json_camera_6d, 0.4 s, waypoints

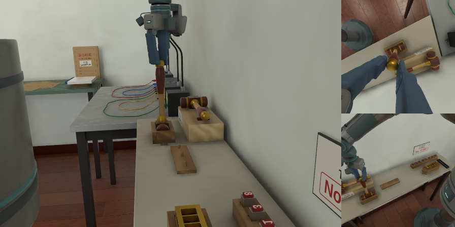R -27 -171 999, 3 97 25, 59 -22 78, 28. Base. Camera 1155, -3 -97 -24
{"arm": {"position": [-0.027, -0.171, 0.999], "rotation": [-0.805, -0.125, 0.581, 0.593, -0.216, 0.775], "gripper": 0.028}, "base": [0.000, 0.000, 0.000]}

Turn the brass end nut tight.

{"arm": {"position": [-0.022, -0.167, 0.988], "rotation": [0.058, -0.244, 0.968, 0.998, -0.018, -0.064], "gripper": 0.020}, "base": [0.000, 0.000, 0.000]}
